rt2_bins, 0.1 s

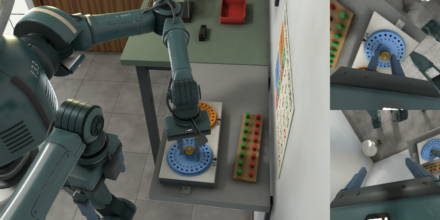R 344 -92 247, 0 0 -100, 0 100 0, 110. L 416 183 70, -1 1 -100, -88 -48 0, 32. Base. Camera 653 -405 885, -31 62 -72, 93 36 -9

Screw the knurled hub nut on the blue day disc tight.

0 128 128 128 128 128 128 0 128 128 128 128 128 128 221 128 128 128
